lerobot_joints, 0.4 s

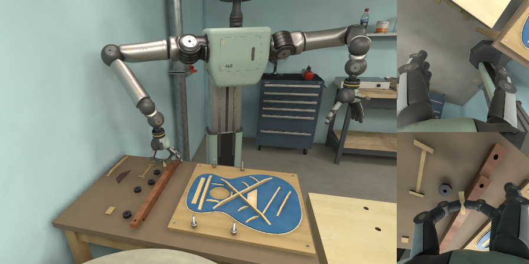R joints 43 93 -97 127 -40 -23 14, 211 -404 65, -1 7 -100, -11 99 7, 4, tips 0 -12 129, 23 82 143, 0 9 131, -23 83 143. L joints 133 81 -137 126 -84 3 -137, 371 414 276, -1 1 -100, 0 -100 -1, 126, tips 0 76 145, 23 -74 147, 0 -74 147, -23 -74 147. Torso joints 928. Base. Camera 1226 -391 670, -90 15 -41, 17 98 -3
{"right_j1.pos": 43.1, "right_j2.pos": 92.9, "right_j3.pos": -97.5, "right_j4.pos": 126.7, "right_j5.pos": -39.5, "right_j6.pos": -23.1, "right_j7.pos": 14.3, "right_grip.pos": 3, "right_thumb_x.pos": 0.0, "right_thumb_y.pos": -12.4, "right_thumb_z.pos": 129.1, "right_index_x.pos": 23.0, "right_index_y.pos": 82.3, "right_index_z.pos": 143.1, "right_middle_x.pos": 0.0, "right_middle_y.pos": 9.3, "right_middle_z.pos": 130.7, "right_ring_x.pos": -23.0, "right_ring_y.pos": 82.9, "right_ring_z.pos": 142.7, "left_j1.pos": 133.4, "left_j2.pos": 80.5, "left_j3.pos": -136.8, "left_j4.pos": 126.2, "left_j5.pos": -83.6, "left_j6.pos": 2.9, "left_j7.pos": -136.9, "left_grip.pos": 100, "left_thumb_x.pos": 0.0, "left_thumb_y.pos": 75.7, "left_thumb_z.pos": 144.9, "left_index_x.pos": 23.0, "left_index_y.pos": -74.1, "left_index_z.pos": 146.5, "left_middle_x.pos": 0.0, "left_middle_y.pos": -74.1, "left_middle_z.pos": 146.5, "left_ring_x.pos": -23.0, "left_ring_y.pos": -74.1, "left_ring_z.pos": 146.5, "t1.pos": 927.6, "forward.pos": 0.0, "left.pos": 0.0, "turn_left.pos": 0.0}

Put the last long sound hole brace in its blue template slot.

{"right_j1.pos": 50.6, "right_j2.pos": 76.4, "right_j3.pos": -94.3, "right_j4.pos": 125.3, "right_j5.pos": -56.3, "right_j6.pos": -27.0, "right_j7.pos": 13.5, "right_grip.pos": 0, "right_thumb_x.pos": 0.0, "right_thumb_y.pos": -8.6, "right_thumb_z.pos": 127.1, "right_index_x.pos": 23.0, "right_index_y.pos": 82.2, "right_index_z.pos": 143.2, "right_middle_x.pos": 0.0, "right_middle_y.pos": 4.4, "right_middle_z.pos": 128.3, "right_ring_x.pos": -23.0, "right_ring_y.pos": 83.3, "right_ring_z.pos": 142.5, "left_j1.pos": 133.3, "left_j2.pos": 80.6, "left_j3.pos": -136.9, "left_j4.pos": 126.3, "left_j5.pos": -83.5, "left_j6.pos": 2.8, "left_j7.pos": -137.0, "left_grip.pos": 100, "left_thumb_x.pos": 0.0, "left_thumb_y.pos": 75.8, "left_thumb_z.pos": 144.9, "left_index_x.pos": 23.0, "left_index_y.pos": -74.1, "left_index_z.pos": 146.5, "left_middle_x.pos": 0.0, "left_middle_y.pos": -74.1, "left_middle_z.pos": 146.5, "left_ring_x.pos": -23.0, "left_ring_y.pos": -74.1, "left_ring_z.pos": 146.5, "t1.pos": 928.8, "forward.pos": 0.1, "left.pos": 0.1, "turn_left.pos": 0.0}
